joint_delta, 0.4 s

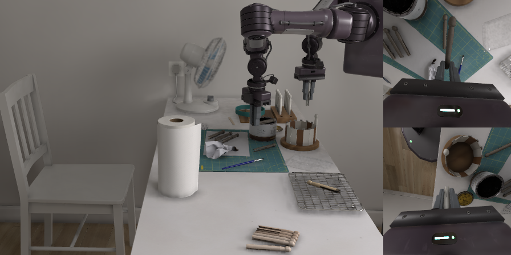R joints 104 26 -114 127 -69 -1 47, 326 -74 174, 1 0 -100, 61 79 0, 12. L joints 96 52 -117 116 -69 -6 42, 398 215 127, 0 0 -100, -94 35 0, 11. Torso joints 754. Base. Camera -503 1811 687, 57 -76 -31, -80 -60 0

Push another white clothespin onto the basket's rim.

R483401530531496486615488 L499499500499501499500489 T501 B500500500
